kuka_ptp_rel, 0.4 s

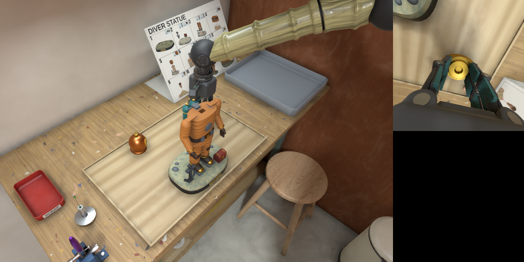R joints 116 31 44 83 119 63 -56, 867 -236 60, 0 0 -100, 100 4 0, 41. Torso joints 570. Base. Camera 373 309 725, 47 -50 -73, -71 -71 3

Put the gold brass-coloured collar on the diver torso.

PTP_REL {A1 0.53, A2 0.16, A3 0.19, A4 0.00, A5 0.27, A6 0.61, A7 0.07}
GRIP(1.2)
